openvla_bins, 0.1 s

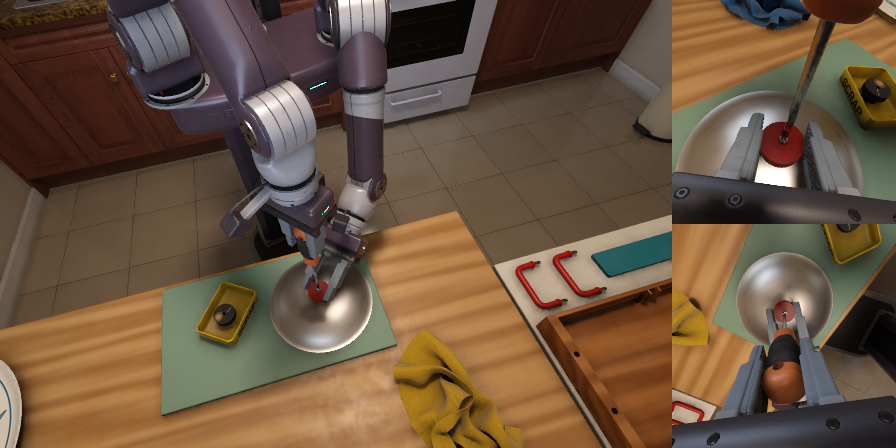R -46 26 546, 6 59 80, -83 -42 37, 32. L -34 124 684, -41 91 0, -86 -39 34, 40. Base. Camera 693, -5 -59 -81

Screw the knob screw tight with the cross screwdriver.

128 129 130 129 140 145 0 128 128 128 128 128 128 82 128 128 128
